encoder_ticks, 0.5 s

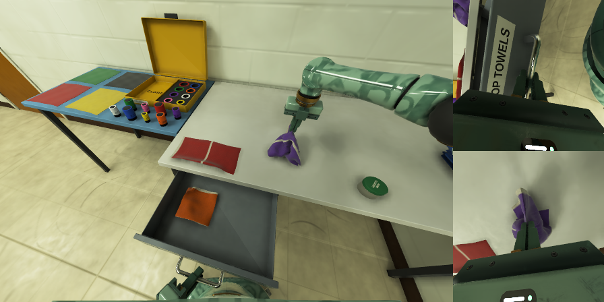R joints 104 33 -103 65 124 -95 79, 633 -263 913, 5 -2 -100, -31 -95 0, 2. L joints -41 29 -31 121 -42 -8 -38, 195 87 697, 66 -55 -51, -53 14 -84, 12. Torso joints 268. Base. Head 0 49. Camera 173 0 1300, 66 0 -75, 0 -100 0
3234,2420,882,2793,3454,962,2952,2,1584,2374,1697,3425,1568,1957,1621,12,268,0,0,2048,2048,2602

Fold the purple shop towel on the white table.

3281,2464,870,2909,3514,909,3039,0,1585,2374,1696,3425,1568,1955,1621,0,268,0,0,2048,2047,2601
